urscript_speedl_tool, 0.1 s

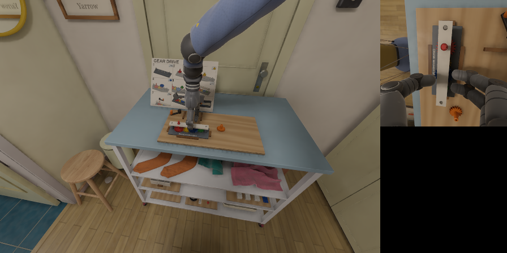R 9 456 538, -1 99 -11, 17 11 98, 31, tips 0 -28 159, 15 26 160, -15 26 160. Base. Camera 526, 0 66 75, 100 0 0

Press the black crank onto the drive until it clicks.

speedl(in_tool([0.068, 0.102, -0.070, -0.16, 0.07, 0.26]), a=5)
rq_move(201)
set_thumb([0.000, 0.000, 0.000])
set_index([0.000, 0.000, 0.000])
set_middle([0.000, 0.000, 0.000])
set_base([0.000, 0.000, 0.00])
